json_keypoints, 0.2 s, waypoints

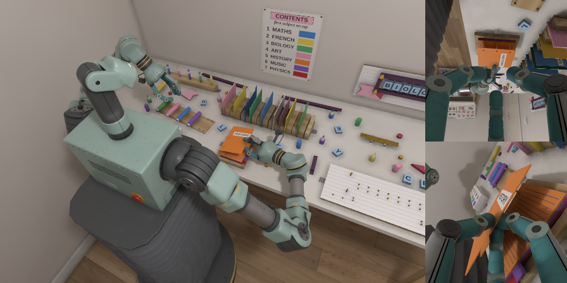R 406 -197 80, 25 96 -16, 2 -17 -99, 0, tips 0 -10 146, 6 4 146, -6 4 146. L 381 107 272, 6 -57 -82, 82 50 -29, 29, tips 0 23 147, 19 -11 147, -20 -11 147. Base. Camera -271 -497 996, 52 37 -77, 46 -88 -10
{"right": {"points": [376.2, -311.5, 99.1, 405.8, -195.2, 90.2, 406.2, -198.5, 70.4], "thumb": [0.0, -9.9, 145.9], "index": [5.9, 3.6, 146.0], "middle": [-5.9, 3.6, 145.7]}, "left": {"points": [373.0, 176.0, 369.8, 400.8, 119.6, 264.6, 360.4, 94.9, 278.8], "thumb": [0.0, 22.9, 146.8], "index": [19.4, -11.1, 146.8], "middle": [-19.7, -11.4, 146.8]}, "base": [0.0, 0.0, 0.000]}

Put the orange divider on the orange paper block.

{"right": {"points": [376.2, -311.6, 91.6, 405.9, -195.3, 82.2, 406.3, -198.7, 62.5], "thumb": [0.0, -3.0, 142.7], "index": [-4.3, -2.0, 140.0], "middle": [3.7, -1.5, 140.1]}, "left": {"points": [373.0, 176.0, 369.7, 400.9, 119.6, 264.6, 360.2, 94.7, 278.9], "thumb": [0.0, 22.8, 146.8], "index": [19.8, -11.2, 146.9], "middle": [-20.0, -11.5, 146.9]}, "base": [0.1, -0.2, 0.000]}
